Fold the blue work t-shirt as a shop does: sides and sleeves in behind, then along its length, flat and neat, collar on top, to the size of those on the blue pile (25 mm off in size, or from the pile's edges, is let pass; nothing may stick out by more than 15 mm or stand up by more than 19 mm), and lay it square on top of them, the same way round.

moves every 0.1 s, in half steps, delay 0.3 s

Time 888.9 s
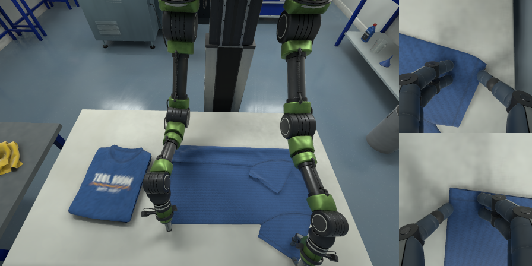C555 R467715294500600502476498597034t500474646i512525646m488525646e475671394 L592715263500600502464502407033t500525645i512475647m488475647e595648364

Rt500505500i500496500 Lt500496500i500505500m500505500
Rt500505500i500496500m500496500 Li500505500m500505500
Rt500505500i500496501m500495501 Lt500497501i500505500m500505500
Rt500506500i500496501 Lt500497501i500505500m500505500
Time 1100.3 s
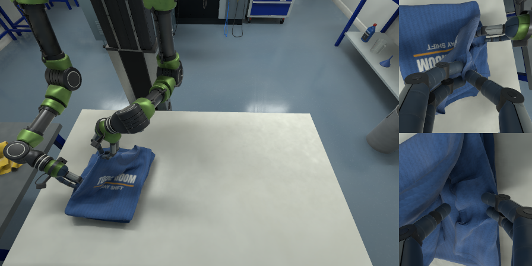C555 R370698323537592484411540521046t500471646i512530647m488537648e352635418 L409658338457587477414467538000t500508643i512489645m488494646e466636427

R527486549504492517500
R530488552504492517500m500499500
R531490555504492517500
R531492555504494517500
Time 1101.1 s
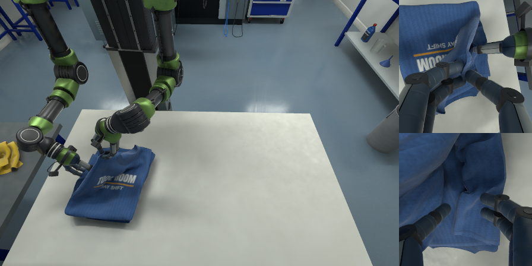C555 R377693335521597490404522516041t500471646i512528646m488529647e356636430 L409658339457587477414467538000t500508643i512489645m488494646e467636427

R532504542503496514500
R533508540503496514500
R533510540503496514500
R532510538503496514500
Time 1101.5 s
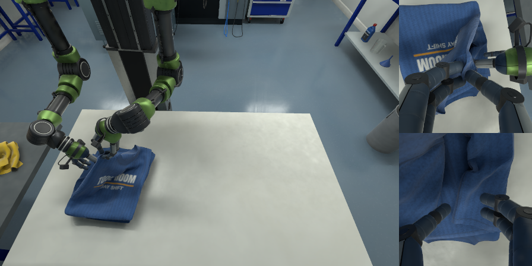C555 R382693342513599492402513514041t500471646i512528646m488528647e356636435 L409658339457587477414467538000t500508643i512489645m488494646e467636427

R529510534502496512500
R525508528501496509500
R519508521501498507500
R513506514500498504500
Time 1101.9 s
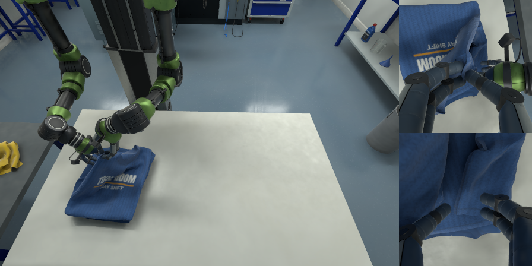C555 R386695349505600494401505512041t500471646i512528646m488528647e356636440 L409658339457587477414467538000t500508643i512489645m488494646e466636427

hold
R504500506
hold
hold
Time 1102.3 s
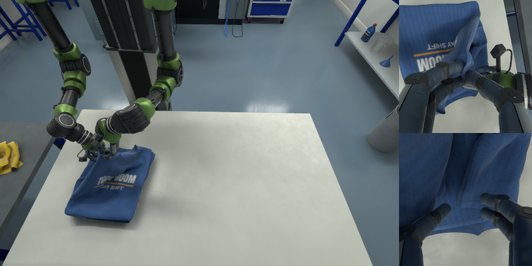C555 R390696352500600495401501510041t500471646i512528646m488528647e355636441 L409658339457587477414467538000t500508643i512489645m488494646e466636427

hold
R498502499502506501500t500505500i500496500m500495500
R496504494502514501500
R494506489502522501500t500505500i500495500m500495500
R492508483500528500500t500503499i500499500m500498499
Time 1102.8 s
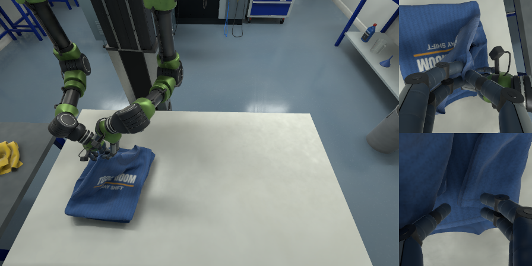C555 R390697353500600495400500510041t500471646i512528646m488528647e355636442 L409658338457587477414467538000t500508643i512489645m488494646e466636427

R490510483500532500500t500508498i500494499m500494499
R490510483500532500500t500501500i500499500m500499500
R491508485502530501500
R493506486502526501500t500496501
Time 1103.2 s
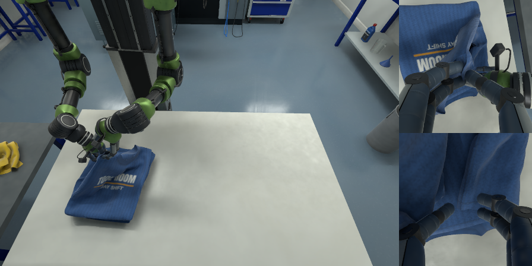C555 R389697351499600496402500519031t500476646i512524646m488523647e355636441 L409658338457587477414467538000t500508643i512489645m488494646e466636427

hold
Rt500499500
hold
hold
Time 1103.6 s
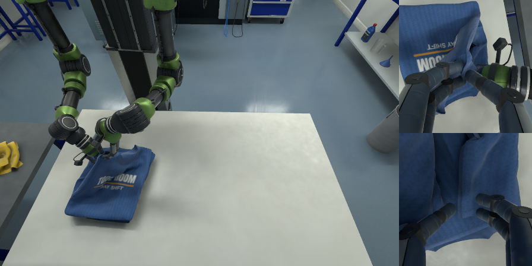C555 R388699348498600497406499535028t500477645i512522646m488522647e355636440 L409658339457587477414467538000t500508643i512489645m488494646e466636427

hold
R499502502
R499504502499500502500
R499510502500500504500
R501512503501500507500
R501516503501500507500
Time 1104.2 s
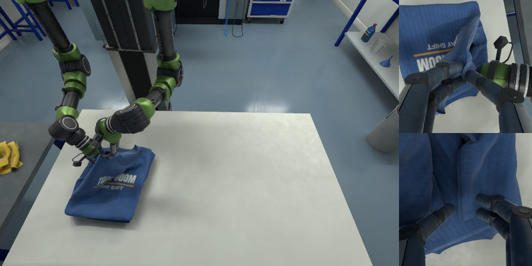C555 R388699348498600497408499538029t500476645i512523646m488522647e355636440 L409658339457587477414467538000t500508643i512489645m488494646e466636427

R501516503503500508500
R501518503503500508500
R501518503503500508500
R501514503501500507500
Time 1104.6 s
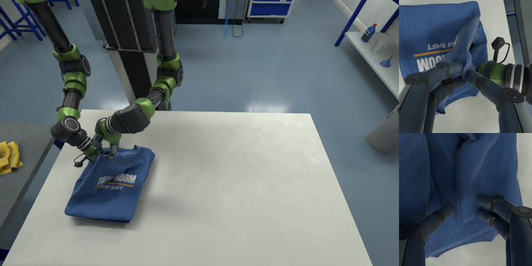C555 R388701348495600498408496538029t500476645i512523646m488522647e355636440 L409658339457587477414467538000t500508643i512489645m488494646e466636427

R501510503
hold
hold
hold
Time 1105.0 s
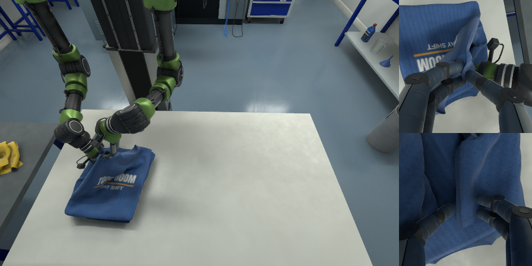C555 R388704348491600499408492538029t500476645i512523646m488522647e356636438 L409658338457587477414467538000t500508643i512489645m488494646e466636427

R499500502
hold
hold
R499500502
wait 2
Rt500505500i500496500m500495500
R497500501
R497500503i500496500m500495500
Rt500505500i500496500m500495500
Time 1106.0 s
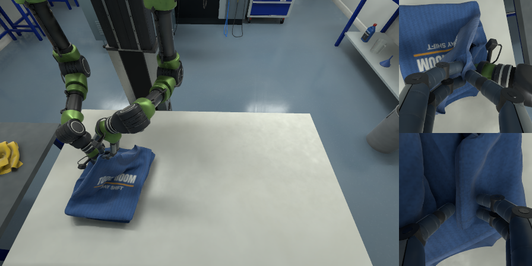C555 R388705348490599499408491538029t500477645i512523646m488522647e356636438 L409658339457587477414467538000t500508643i512489645m488494646e466636427

R497500503t500505500i500496500m500495500
R497500503t500505500i500496500m500495500
Rt500505500i500496500m500494500
R497498503t500505500i500496500m500494500
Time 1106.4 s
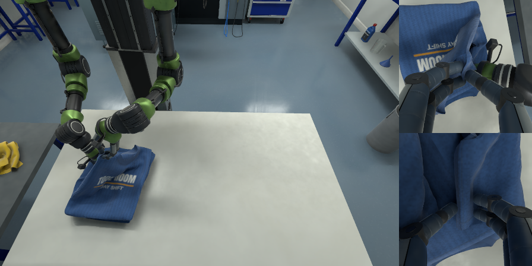C555 R387705348490599499408491538020t500481645i512519646m488517647e356636438 L409658339457587477414467538000t500508643i512489645m488494646e466636427

Rt500505500i500496500m500494499
R498498504t500505500i500495500m500493499
R498500504t500506500i500495500m500493499
R497500503t500506500i500495500
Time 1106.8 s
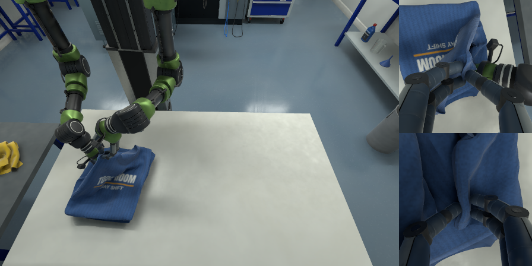C555 R387705348490599499408491538010t500487646i512514646m488513647e356636438 L409658339457587477414467538000t500508643i512489645m488494646e466636427

R497500503t500507500i500494500m500494500
Rt500503499i500494500m500493500
R498500504i500493499m500493499
Ri500492499m500497499
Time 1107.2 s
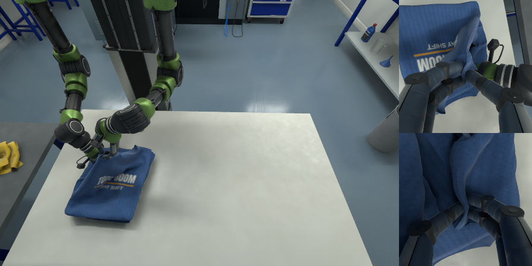C555 R386705348490599499408491538002t500491647i512511647m488508647e355636439 L409658338457587477414467538000t500508643i512489645m488494646e466636427

Rt500505498i500494499m500495498
Rt500508497i500496498m500493497
Rt500512495i500494496m500491496
Rt500512495i500493496m500490496
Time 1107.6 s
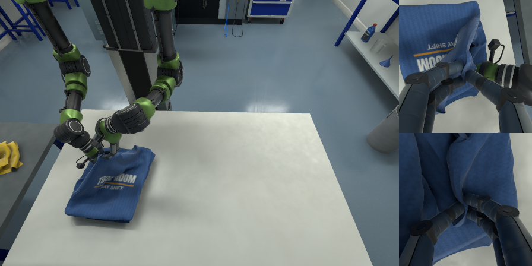C555 R386704348490599499408491538000t500490647i512506648m488506648e355636439 L409658339457587477414467538000t500508643i512489645m488494646e466636427

Rt500512495
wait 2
R501500503t500513494i500492496m500489495
R501498503i500491496m500488495
R501494503500498500500
R500488504500496500500
R502484505501494498500
R503478508501492498500
R505478509500490496500
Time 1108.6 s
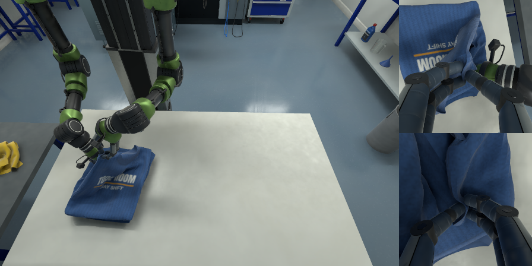C555 R386704349490599499408491538000t500492647i512506647m488506648e355636439 L409658338457587477414467538000t500508643i512489645m488494646e466636427

R504478511500488496500
R503484512500486496500
R505488513502486496500
R506494516502484496500
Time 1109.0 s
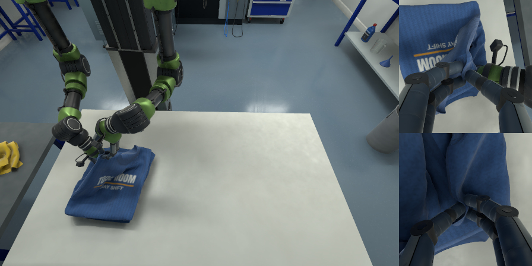C555 R387701350491600499406492534000t500492647i512506647m488505648e355636440 L409658338457587477414467538000t500508643i512489645m488494646e466636427

R507496518502484496500
R509496519502482496500
R508496521502484496500
R509498519502484496500
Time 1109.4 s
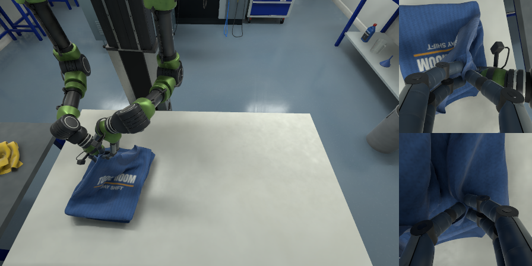C555 R387700351493600499404494526000t500492647i512506647m488505648e355636440 L409658339457587477414467538000t500508643i512489645m488494646e466636427

R507498518499488497500
R507500514499490497500
R504500511501492498500
hold
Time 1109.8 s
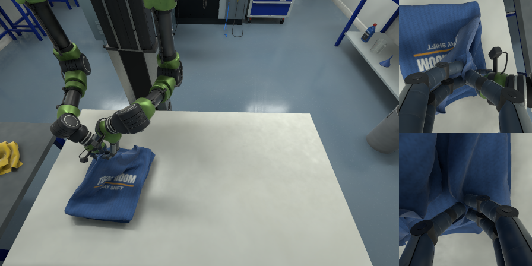C555 R389699354495600499402496518000t500492647i512506647m488505648e355636442 L409658339457587477414467538000t500508643i512489645m488494646e466636427

hold
R501498503
hold
hold
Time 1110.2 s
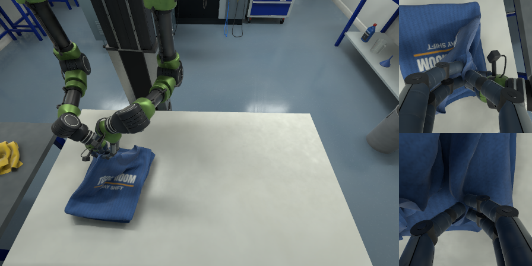C555 R389699356496600499401497513000t500492647i512506647m488505648e355636442 L409658339457587477414467538000t500508643i512489645m488494646e466636427

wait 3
R499500502
R497502503499500502500
R493504506
R489506506
R489508506498500504500
R491510505
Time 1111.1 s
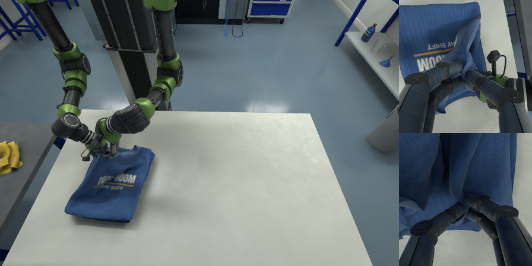C555 R389699356496600499401497513000t500492647i512506647m488505648e355636442 L409658338457587477414467538000t500508643i512489645m488494646e466636427

R494512504500500504500
R496514505500500504500
R498516504500500504500
R500516504500500504500
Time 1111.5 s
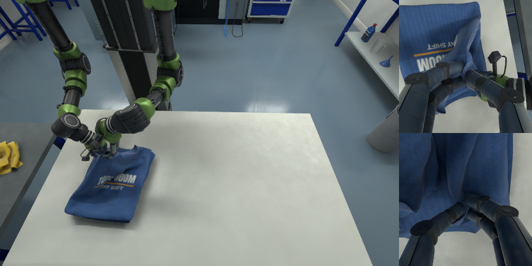C555 R388701356495600499401495513000t500492647i512506647m488505648e355636443 L409658339457587477414467538000t500508643i512489645m488494646e466636427

R500514504500500504500
R500510504
hold
hold
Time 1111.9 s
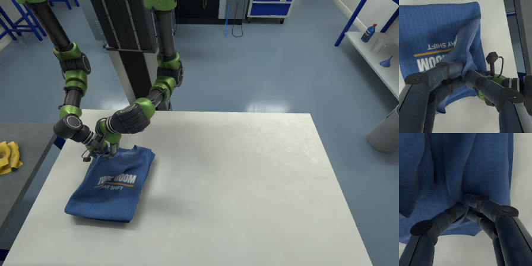C555 R387703357493600499401493513000t500492647i512506647m488505648e354636443 L409658338457587477414467538000t500508643i512489645m488494646e466636427

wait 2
Rt500497499
hold
Rt500497499
Rt500497499
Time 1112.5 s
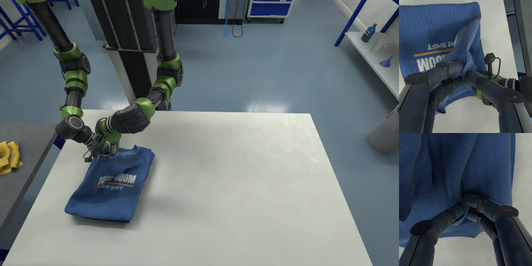C555 R387704357491600499401491513000t500492647i512506647m488505648e354636443 L409658339457587477414467538000t500508643i512489645m488494646e466636427

Rt500497499
Rt500496499
Rt500495499
Rt500495500
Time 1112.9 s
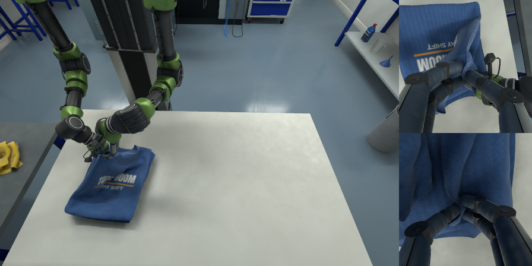C555 R387704357491600499401491513000t500485646i512501645m488500646e354636443 L409658339457587477414467538000t500508643i512489645m488494646e466636427

Rt500494500
Rt500493501
Rt500493500
Rt500493500
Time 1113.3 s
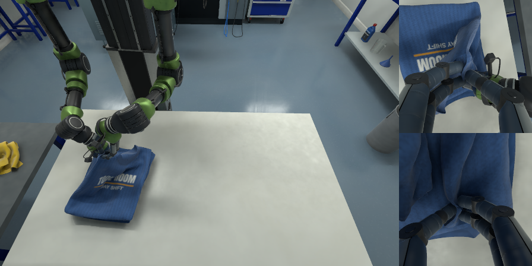C555 R387704357491600499401491513000t500479645i512498644m488496644e354636443 L409658339457587477414467538000t500508643i512489645m488494646e466636427

Rt500493500
Rt500493500
Rt500493500
R502500501t500494500
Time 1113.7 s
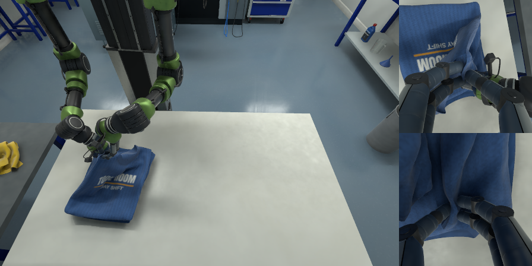C555 R387704357491600499401491513007t500472646i512497643m488494643e354636443 L409658339457587477414467538000t500508643i512489645m488494646e466636427

R504500502499500497500
R506500502500500496500t500497500
R507500503498500490500
R510500502499500487500
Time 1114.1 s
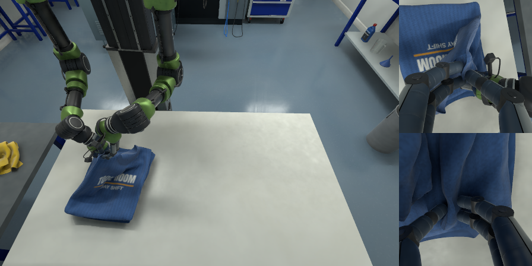C555 R387704357491600499401491513014t500464646i512497643m488494643e354636443 L409658339457587477414467538000t500508643i512489645m488494646e466636427

R512500503498500484500
R512500503499500482500
R510500502498500484500
R507498503498500488500
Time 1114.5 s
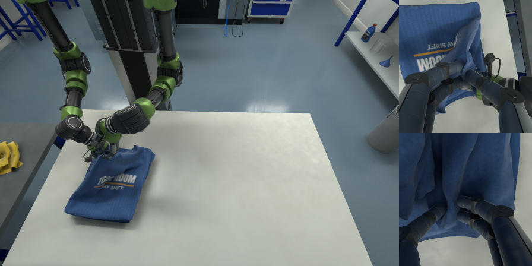C555 R388704357495600499401495513017t500462646i512497643m488494643e354636443 L409658338457587477414467538000t500508643i512489645m488494646e466636427

R506496502499500491500
R506492502499500491500
R506484502498500488500
R503476499497502486500
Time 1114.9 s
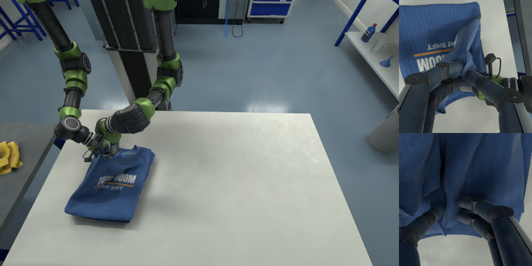C555 R390705357504600498401504513017t500462646i512497643m488494643e355636444 L409658339457587477414467538000t500508643i512489645m488494646e466636427

R495470496498504484500
R484468487497506486500
R474468480497508486500
R468470473497510488500
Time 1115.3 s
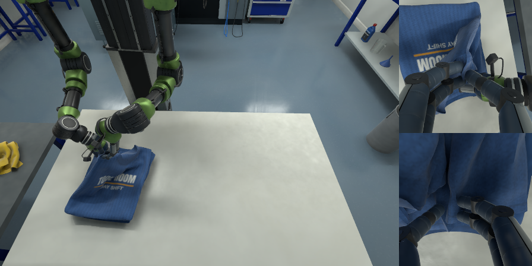C555 R391703357509600497401509513017t500461646i512497643m488494643e355636445 L409658338457587477414467538000t500508643i512489645m488494646e466636427

R468476469498510488500
R469480465499510491500
R474486465501510494500
R475488463502510496500
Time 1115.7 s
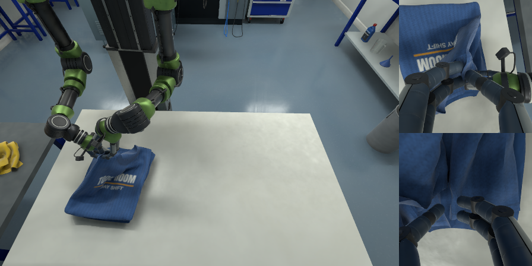C555 R388698354517598496403517517017t500461646i512497643m488494643e356636445 L409658339457587477414467538000t500508643i512489645m488494646e466636427

R476490464501510498500
R477492462501510498500
R477492462501510498500
R477494457502510496500
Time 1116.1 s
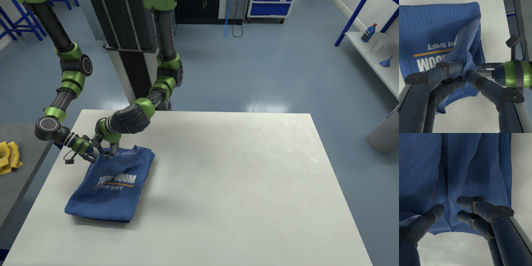C555 R384695349521598495405522522017t500461646i512497643m488494643e356636441 L409658338457587477414467538000t500508643i512489645m488494646e466636427

R477494457502508496500
R478494456502508496500
R480496461501508498500
R483496464501508498500
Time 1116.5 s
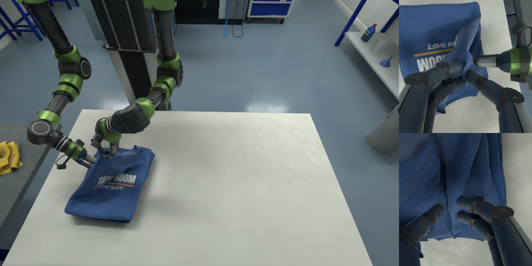C555 R380694342522597494407523528017t500461646i512497643m488494643e356636436 L409658339457587477414467538000t500508643i512489645m488494646e466636427

R487498475
R490498483
R495500491500502500500
hold
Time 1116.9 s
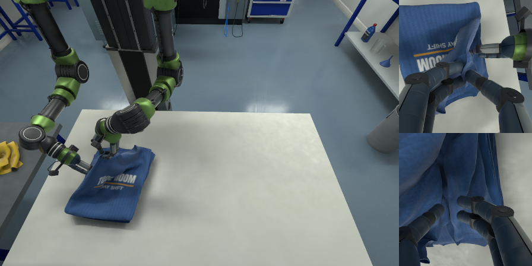C555 R377694336524597494408524532017t500461646i512497643m488494643e356636430 L409658338457587477414467538000t500508643i512489645m488494646e467636427

hold
hold
hold
hold
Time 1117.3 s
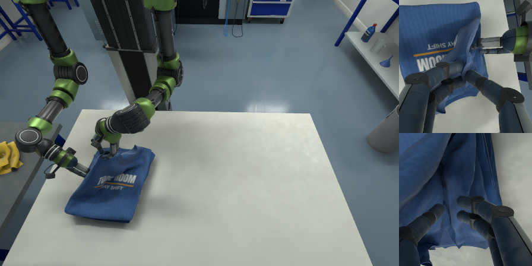C555 R376694333524597494409524533017t500461646i512497643m488494643e355636428 L409658339457587477414467538000t500508643i512489645m488494646e467636427

hold
R501496503
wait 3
Rt500503500i500503501m500503501
R499498502503504499500t500508500i500531503m500530503
